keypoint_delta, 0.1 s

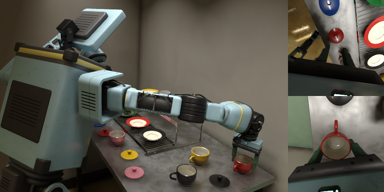R 461 617 951, -1 100 0, -75 0 66, 79. L -198 523 1265, 1 100 -1, 100 -1 -3, 40. Base. Camera 666, 1 32 95, 100 -3 0

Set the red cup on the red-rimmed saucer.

R498491502493501508507501493 L500500500 B500500500
